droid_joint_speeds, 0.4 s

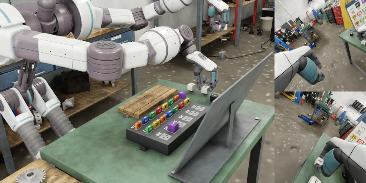R joints 114 -9 -92 80 46 -88 90, 710 358 39, 0 0 -100, 100 0 0, 13, tips 21 35 153, 23 82 155, 9 54 93. L joints 27 75 34 94 80 -83 -7, 604 723 219, 1 0 -100, -100 4 -1, 8, tips 21 -38 153, 24 -78 155, 9 -55 92. Torso joints 385. Base. Camera 1239 -842 620, -55 72 -42, 81 59 -5

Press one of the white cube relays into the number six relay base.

[0.02, 0.00, 0.03, 0.01, 0.02, -0.03, -0.01, 1.00, 0.003, 0.018, -0.004, 0.004, -0.018, -0.004, 0.000, 0.000, -0.008, 0.00, 0.00, 0.00, 0.00, 0.00, 0.00, 0.00, 0.94, 0.000, 0.000, 0.000, 0.000, 0.000, 0.000, 0.000, 0.000, 0.000, 0.000, 0.000, 0.000, 0.000]
